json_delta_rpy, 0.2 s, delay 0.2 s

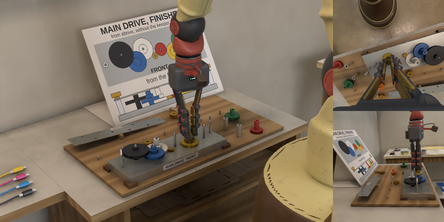R 494 -162 79, 0 0 -100, 53 85 0, 11. Camera -222 885 732, 54 -72 -43, -81 -59 -3

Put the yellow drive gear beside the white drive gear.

{"arm": {"position": {"x": 0.5, "y": 0.0, "z": -0.3}, "grip": 0.16}}
